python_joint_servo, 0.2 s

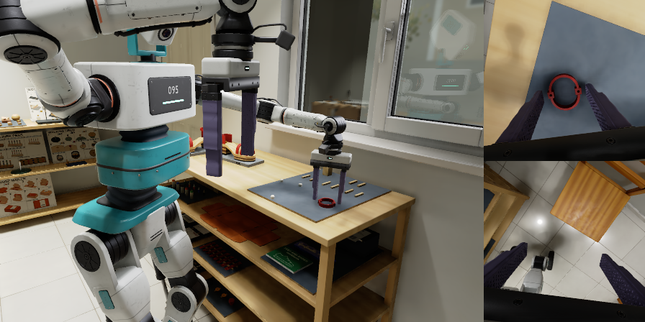R joints 128 49 -109 93 -65 99 -138, 459 -277 320, 0 0 -100, 0 -100 0, 128. L joints 67 43 -70 71 -107 88 -66, 552 323 33, 0 0 -100, -100 4 0, 74. Torso joints 370. Base. Camera 687 -775 472, -37 89 -28, 92 39 1
right.servo_j([2.227, 0.848, -1.899, 1.620, -1.140, 1.729, -2.406])
right.gripper.move(0.128)
left.servo_j([1.170, 0.742, -1.222, 1.244, -1.869, 1.543, -1.159])
left.gripper.move(0.074)
torso.move(0.370)
base.move(0.000, 0.000, 0.000)

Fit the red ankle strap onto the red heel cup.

left.servo_j([1.157, 0.737, -1.226, 1.231, -1.876, 1.524, -1.165])
